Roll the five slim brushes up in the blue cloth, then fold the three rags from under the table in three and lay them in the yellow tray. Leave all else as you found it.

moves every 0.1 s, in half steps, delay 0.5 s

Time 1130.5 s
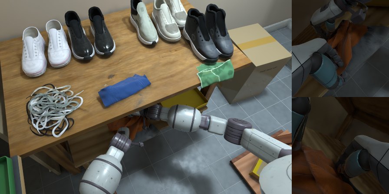C556 R467773404454587520421450535000t521558651i531567655m506563654e620728350 L475772353501599490515490402028t521467653i529418655m506418654e439697226

hold
Li500502499
L500502500
R501500502t503518492i498485493m500494496 L500496500t500498500m500502500
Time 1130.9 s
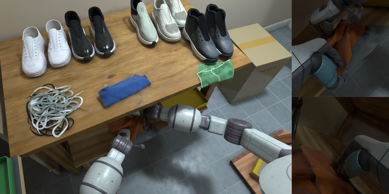C556 R467773404454587520421450535000t521558651i531567655m506563654e620728350 L476772351501600490515490402029t521467653i530417655m506418654e439697224

R499484502t502504497i499495496m500502498 L498482501t500496500i500504500m500505500
R501464504t501485501i500509500m500515501 L497468503502496501500
R509442503t501477502i500514500m500513501 L493460506511490503500t500497500i500503500m500505500e492484488
R522440504t501477503i500513501m500512501 L488462510520486504500t500497500i500504500m500505500
R535454498496506495500i498508500m500508500 L486466515525484505500t500497500i500504500m500505500
R545470489493512490500 L487472525525486505500t500497500i500504500m500505500
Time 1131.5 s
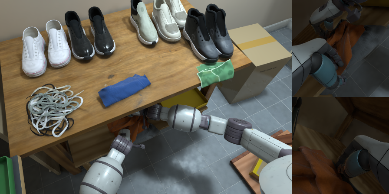C556 R467772404454587520421450535000t520558651i531567654m505564653e621727351 L476771351501599490515490402025t522465653i530419654m506420654e439696224

R553484482489518484500i499501500 L490480536525498505500t500497500i500504500m500505500
R556492479487522483500e526516490 L492486548525512505500t499497500i500504500m500505500
R558496478486524481500 L494492556526518503500t499497500i500504500m500505500
R558496478487524479500 L494492562526518503500t500496500i500504500m500505500
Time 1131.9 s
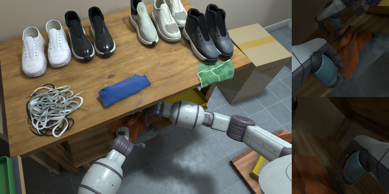C556 R471761404456587520421451536025t521535653i531581654m505579654e626726353 L474763354499600502524502403016t522461653i530424654m506426654e438694220

R558496478487524479500 L496496564524518503500t500496500i500504500
R558498476485524479500 L496496564525520505500t500496500i500504500
R558498478485524479500 L496496564526520505500t500496500i500505500e507514525
R555500475485524479500 L499498565524520503500t500496500
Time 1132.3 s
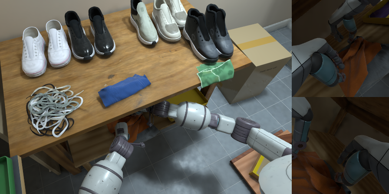C556 R483759400469593517422464552029t521533653i530582654m506582654e632729351 L472759364497598520519520404007t521458653i530428654m506432655e439697220

R548508471485524477500e496500501 L503498566519520501500t500496500
R538518466483522478500e487500498 L509502566515520500500t500499500m500501500
R528526460480520481500e479506492 L511502566510520499500t501492497i499507497m500503498
R521530460480518483500e477510486 L516502566510522497500t502483494i499513495m500506497
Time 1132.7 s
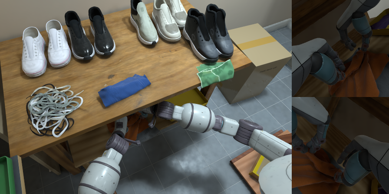C556 R495758395482598512428479566029t521533653i530582654m506582654e635731350 L472758377498594535506535407000t521453653i530433655m506436654e440700224

R513528467483514486500e478508488 L515502564510522497500t503478491i499516493m501507496
R506518477489510491500 L514508562508520500500t502486495i499511496m500503499
L513520557506514500500t501495498i499505498m500499500
L511530545504510499500t500501500i500501500m500498501
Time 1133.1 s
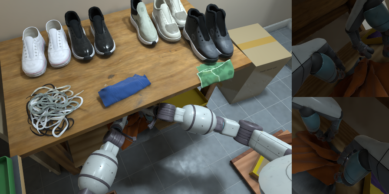C556 R505760388497600502438497579029t521533653i530582654m506582654e635732349 L473758391504589546493547412000t521451653i530435655m506436654e441700233

L510534526t500501500m500498501
L506524513500502500500
hold
L501502502
